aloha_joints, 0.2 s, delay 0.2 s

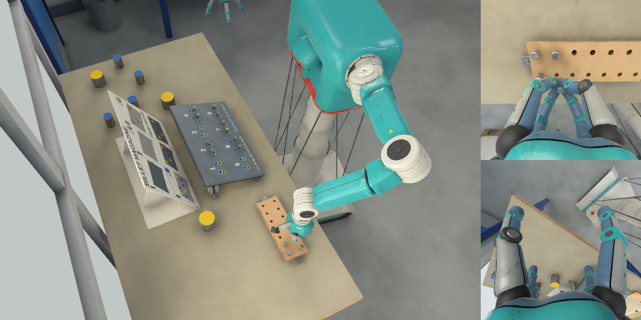R joints 58 101 -57 130 100 -81 -45, 322 -399 216, 0 0 -100, 0 100 0, 126, tips 0 -73 123, 72 0 123, 0 72 123, -72 0 123. L joints 73 102 -109 107 -84 49 -20, 316 549 69, 1 0 -100, 81 -58 1, 6, tips 0 8 123, 9 0 123, 0 -11 123, -11 0 123. Torso joints 512. Base. Camera 625 998 1303, -14 -52 -84, -97 26 0
[1.266, 1.775, -1.899, 1.874, -1.472, 0.853, -0.348, 0.05, 0.000, 0.008, 0.123, 0.009, 0.000, 0.123, 0.000, -0.011, 0.123, -0.011, 0.000, 0.123, 1.014, 1.757, -0.995, 2.265, 1.745, -1.407, -0.791, 1.00, 0.000, -0.073, 0.123, 0.072, 0.000, 0.123, 0.000, 0.072, 0.123, -0.072, 0.000, 0.123, 0.512, 0.000, 0.000, 0.000]

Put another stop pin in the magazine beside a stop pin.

[1.318, 1.684, -1.826, 2.016, -1.638, 0.896, -0.019, 0.00, 0.000, -0.003, 0.116, -0.009, 0.000, 0.112, 0.000, 0.007, 0.112, 0.005, 0.000, 0.113, 1.014, 1.757, -0.995, 2.265, 1.745, -1.407, -0.791, 1.00, 0.000, -0.073, 0.123, 0.072, 0.000, 0.123, 0.000, 0.072, 0.123, -0.072, 0.000, 0.123, 0.512, 0.000, 0.000, 0.000]
